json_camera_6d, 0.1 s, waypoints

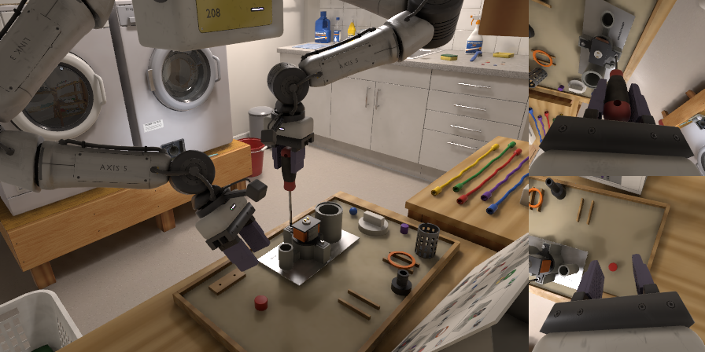R -20 132 667, 59 79 14, -35 42 -84, 46. L 53 -28 832, 4 90 43, -82 -22 53, 32. Base. Camera 570, -4 -90 -43
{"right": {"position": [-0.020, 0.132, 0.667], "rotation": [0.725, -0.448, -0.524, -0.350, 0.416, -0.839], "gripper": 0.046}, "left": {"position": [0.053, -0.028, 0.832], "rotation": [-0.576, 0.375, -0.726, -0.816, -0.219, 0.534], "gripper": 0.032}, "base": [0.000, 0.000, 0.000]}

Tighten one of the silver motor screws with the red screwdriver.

{"right": {"position": [-0.020, 0.132, 0.667], "rotation": [0.724, -0.438, -0.533, -0.356, 0.425, -0.832], "gripper": 0.046}, "left": {"position": [0.055, -0.032, 0.831], "rotation": [-0.040, 0.433, -0.900, -0.998, 0.020, 0.054], "gripper": 0.000}, "base": [0.000, 0.000, 0.000]}
